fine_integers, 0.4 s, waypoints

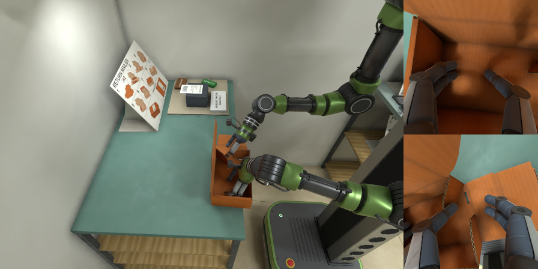R 517 -118 901, 45 6 -89, -27 -94 -21, 49, tips 0 -33 146, 12 33 147, -12 33 146. L 519 41 883, 48 5 -87, -4 -100 -8, 49, tips 0 34 146, 12 -33 146, -12 -32 147. Base. Camera 590 497 1646, 5 -69 -73, -100 -5 -2
51746,-11770,90078,-28825,4803,-6752,4902,0,-3317,14600,1152,3308,14688,-1151,3283,14641,51880,4112,88287,-29796,871,-7660,4941,0,3402,14574,1152,-3261,14643,-1151,-3237,14669,0,0,0

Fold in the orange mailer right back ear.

53989,-10046,89731,-29998,2353,-8271,5073,0,-3525,14498,1151,3317,14682,-1151,3243,14635,51753,4172,87018,-29744,919,-7452,6609,0,4655,14647,1152,-3270,14636,-1151,-4032,14773,1,3,1
